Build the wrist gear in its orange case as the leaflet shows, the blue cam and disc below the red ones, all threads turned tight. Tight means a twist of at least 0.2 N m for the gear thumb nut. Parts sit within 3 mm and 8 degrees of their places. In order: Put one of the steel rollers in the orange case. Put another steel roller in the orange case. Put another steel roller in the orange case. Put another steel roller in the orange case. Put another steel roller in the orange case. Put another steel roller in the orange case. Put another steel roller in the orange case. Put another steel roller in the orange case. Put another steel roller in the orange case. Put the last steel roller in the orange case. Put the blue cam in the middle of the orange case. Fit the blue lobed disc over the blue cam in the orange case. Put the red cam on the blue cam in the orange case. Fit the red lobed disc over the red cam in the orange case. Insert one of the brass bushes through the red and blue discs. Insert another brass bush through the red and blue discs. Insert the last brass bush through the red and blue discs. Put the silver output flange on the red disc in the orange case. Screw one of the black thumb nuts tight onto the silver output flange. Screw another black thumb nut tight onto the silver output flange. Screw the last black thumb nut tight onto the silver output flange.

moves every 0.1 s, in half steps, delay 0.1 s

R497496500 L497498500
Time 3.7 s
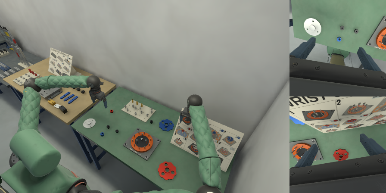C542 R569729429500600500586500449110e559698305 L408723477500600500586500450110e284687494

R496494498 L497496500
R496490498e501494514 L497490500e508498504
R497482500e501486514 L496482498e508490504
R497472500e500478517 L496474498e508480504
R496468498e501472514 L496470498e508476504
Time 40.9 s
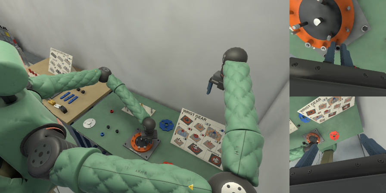C542 R586640398500600500569500427110e542609281 L500774424500600500600500506015e415675507

L498516499
hold
hold
hold
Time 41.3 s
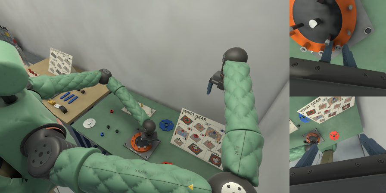C542 R586640398500600500569500427110e542609281 L500779424500600500600500506026e415678505

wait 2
L497482500
L497462500
L496436512
L491424531
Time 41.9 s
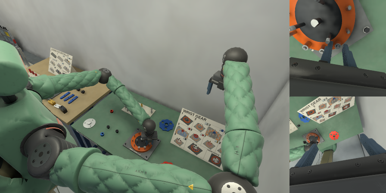C542 R586640398500600500569500427110e542609281 L501775424500600500600500506026e415676506

L486438565500502500500
L479466590
L476488603
L477498606500502500500
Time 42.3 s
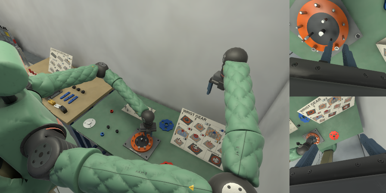C542 R586640398500600500569500427110e542609281 L498764435500600500600500505026e408668515

L478500604
L480500605e453486532
L481500604500502500500
L478500604
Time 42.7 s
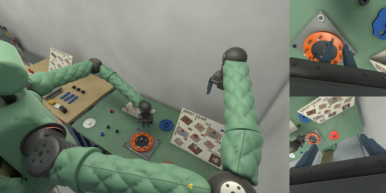C542 R585640398500600500569500427110e542609280 L494764457500600500600500504026e396664524

L478500601
L477500606500502500500
L478500604
L478500607
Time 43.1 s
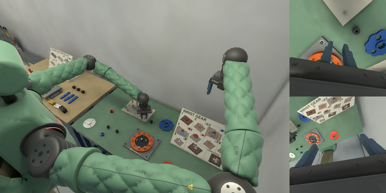C542 R586640398500600500569500427110e542609280 L490764479500600500600500503026e384662530

L478502604502502501500
L479506603e475498509
L480516595500502500500e481504505
L482526582
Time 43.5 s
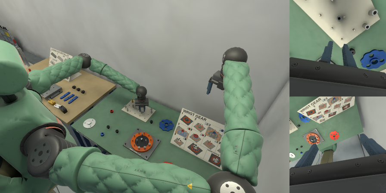C542 R585640398500600500569500427110e542609280 L486766501500600500600500502026e374660534

L488532549
L494528518
L497516500
L497504498
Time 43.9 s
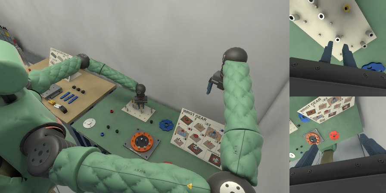C542 R585640398500600500569500427110e542609280 L484772513500600500600500501026e371662535

hold
hold
L497532500
L497564500
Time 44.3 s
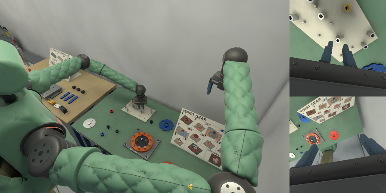C542 R586640398500600500569500427110e542609280 L484773513500600500600500501026e371662535

L496562499
L497534500
hold
hold
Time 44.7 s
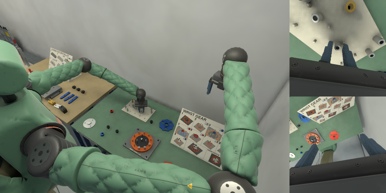C542 R586640398500600500569500427110e542609280 L484784513500600500600500501026e373669533

L496496499
L496498499501500498474
hold
L497498500500500500500
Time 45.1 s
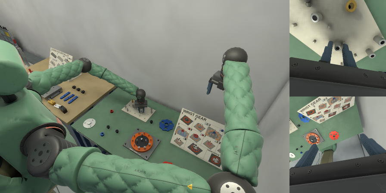C542 R585640398500600500569500427110e542609280 L484784513500600500600500501026e373669533

hold
hold
hold
L497482500
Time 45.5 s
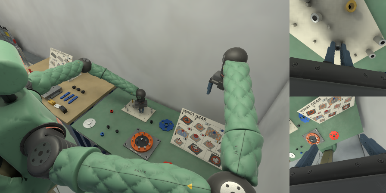C542 R586640398500600500569500427110e542609280 L484784513500600500600500501015e373669532

L497464498
L495442481
L492434458
L488442430e514478501
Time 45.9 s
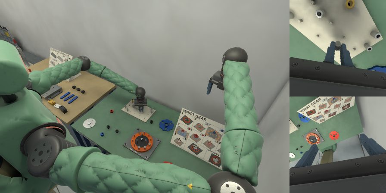C542 R586640398500600500569500427110e542609280 L484776510500600500600500501015e372666534

L485460408e524488495
L484476397
L483482394
L482484395
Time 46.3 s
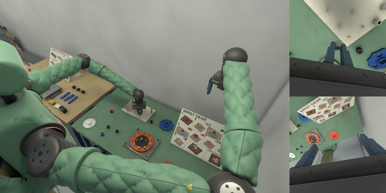C542 R586640398500600500569500427110e542609280 L481769491500600500600500501015e373661534

L482484393
L482484393
L482484395
L483484394e550508478
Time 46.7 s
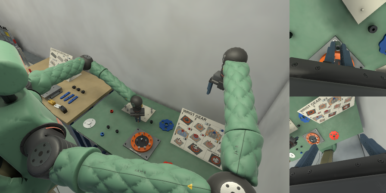C542 R586640398500600500569500427110e542609280 L478766469500600500600500501015e378663532

L483484394e552512475
L484482392e554514473
L484484397
L483484394
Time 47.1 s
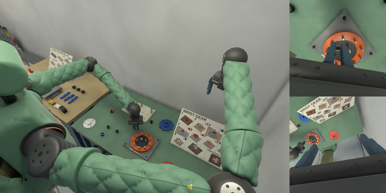C542 R586640398500600500569500427110e542609280 L475763447500600500600500501015e387664528

L482490398
L484508409
L488528427
L490536457
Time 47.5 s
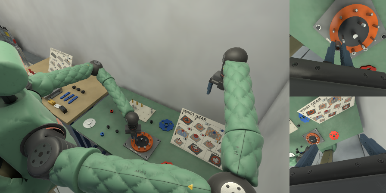C542 R586640398500600500569500427110e542609281 L473763427500600500600500501015e397669522

L494530485
L496518499
hold
hold
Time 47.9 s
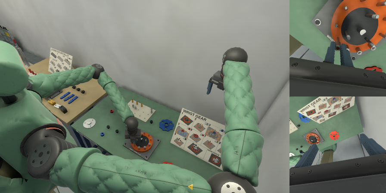C542 R586640398500600500569500427110e542609281 L472769423500600500600500501015e400674518

hold
L498502499
L498510499
L497522500
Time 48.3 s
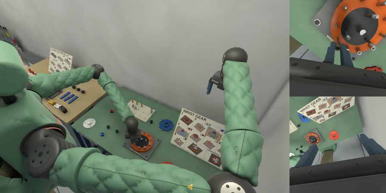C542 R586640398500600500569500427110e542609280 L472770423500600500600500501015e400675518

L496532502
L497534500
L496532499500500500511
L497518500
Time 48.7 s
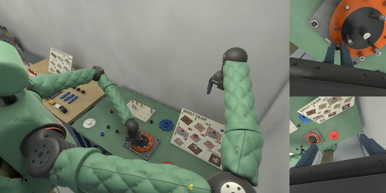C542 R586640398500600500569500427110e542609281 L472777423500600500600500501015e400678517

L497506500
hold
hold
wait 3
L497480500
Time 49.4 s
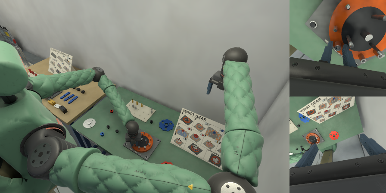C542 R586640398500600500569500427110e542609281 L472779423500600500600500501026e399680516

L499458502
L503434515
L510424533e497448520
L521442561e486452525
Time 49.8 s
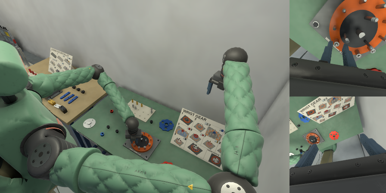C542 R586640398500600500569500427110e542609281 L473769425500600500600500501026e399675518

L531470587e479464524
L536490604500500500500
L541496605
L538500605
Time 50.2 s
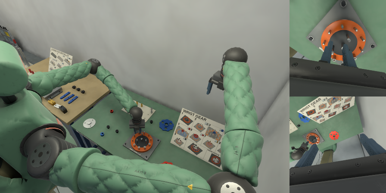C542 R586640398500600500569500427110e542609281 L480763443500600500600500501026e394666524

L538500602
L538500602
L537500599
L538500605
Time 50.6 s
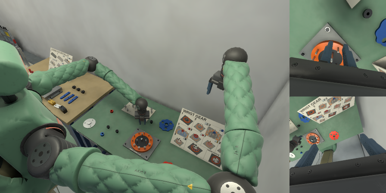C542 R586640398500600500569500427110e542609280 L489764465500600500600500501026e389664528

L536498604e503494500
L540498606
L538500602
L539502603
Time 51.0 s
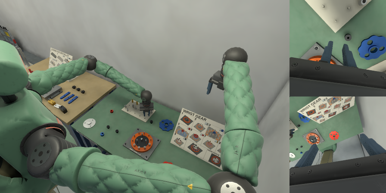C542 R586640398500600500569500427110e542609280 L497765487500600500600500501026e387661529

L536504601
L535514592
L531526584
L517532551
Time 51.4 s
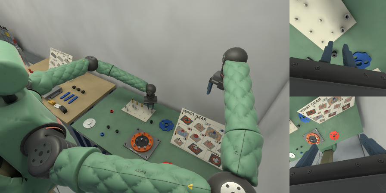C542 R586640398500600500569500427110e542609280 L506767508500600500600500501026e389663528

L503530520
L499518502
hold
hold
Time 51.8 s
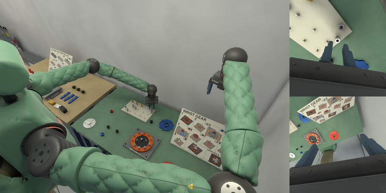C542 R586640398500600500569500427110e542609280 L508773513500600500600500501026e391666526

hold
L496532499
L496564499
L496562499
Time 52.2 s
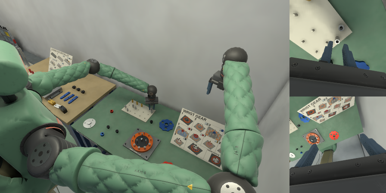C542 R585640398500600500569500427110e542609280 L507777512500600500600500501026e391668525

L499528502
L498508499
hold
hold
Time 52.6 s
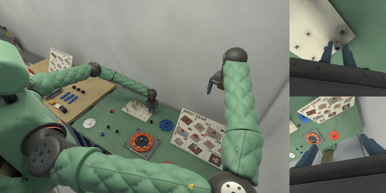C542 R586640398500600500569500427110e542609280 L507784513500600500600500501026e392673523

L496496499500500500474
L497498500
hold
hold
